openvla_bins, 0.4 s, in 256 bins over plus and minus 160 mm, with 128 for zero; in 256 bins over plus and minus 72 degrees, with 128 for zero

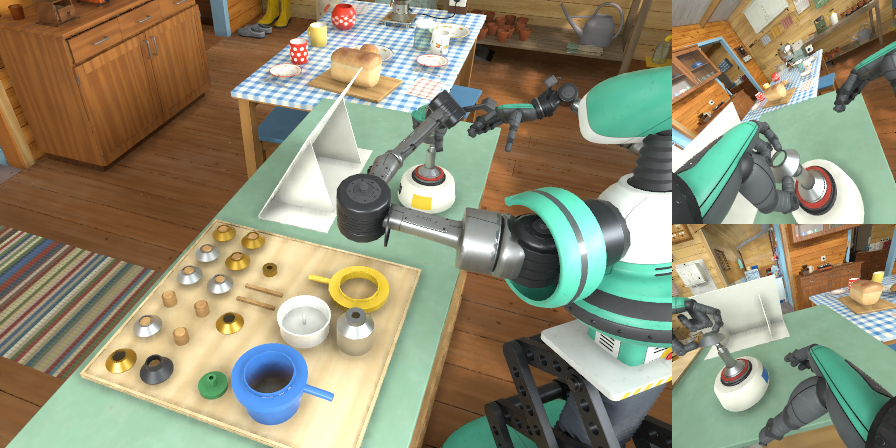R 415 -230 1427, -57 82 2, -68 -48 55, 96, tips 15 -12 123, 21 106 124, 4 106 125, -13 107 122, -28 104 102. L 245 -212 1327, 8 58 81, 16 80 -58, 25, tips 15 -19 107, 17 -74 107, 6 -45 63, -10 -43 56, -22 -42 51. Base. Camera 858, 0 -78 -63

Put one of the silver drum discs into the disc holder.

128 128 128 128 128 128 255 128 128 128 128 128 128 128 128 128 128 128 128 128 128 128 131 144 143 108 131 126 27 128 128 128 128 128 128 128 128 128 128 128 128 128 128 128 128 128 128
